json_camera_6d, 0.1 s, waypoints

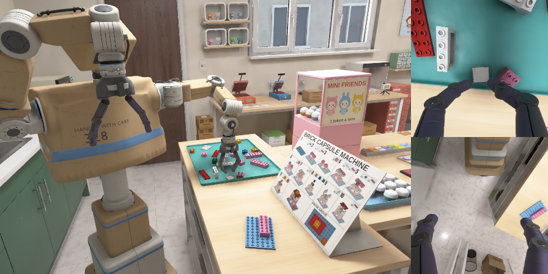R -216 -9 697, 4 94 33, 79 -23 57, 126, tips 0 -74 146, 0 74 147. L 115 158 1289, 4 94 33, 94 -15 31, 23, tips 0 20 146, 0 -19 147. Base. Camera 629, -4 -94 -33
{"right": {"position": [-0.216, -0.009, 0.697], "rotation": [-0.613, -0.234, 0.754, 0.789, -0.231, 0.570], "gripper": 0.126, "thumb": [0.000, -0.074, 0.146], "index": [0.000, 0.074, 0.147]}, "left": {"position": [0.115, 0.158, 1.289], "rotation": [-0.343, -0.292, 0.893, 0.938, -0.151, 0.311], "gripper": 0.023, "thumb": [0.000, 0.020, 0.146], "index": [0.000, -0.019, 0.147]}, "base": [0.000, 0.000, 0.000]}

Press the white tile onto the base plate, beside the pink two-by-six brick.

{"right": {"position": [-0.216, -0.009, 0.697], "rotation": [-0.613, -0.233, 0.755, 0.789, -0.232, 0.569], "gripper": 0.126, "thumb": [0.000, -0.074, 0.146], "index": [0.000, 0.074, 0.147]}, "left": {"position": [0.115, 0.158, 1.288], "rotation": [-0.343, -0.292, 0.893, 0.938, -0.151, 0.311], "gripper": 0.023, "thumb": [0.000, 0.020, 0.146], "index": [0.000, -0.020, 0.147]}, "base": [0.000, 0.000, 0.000]}
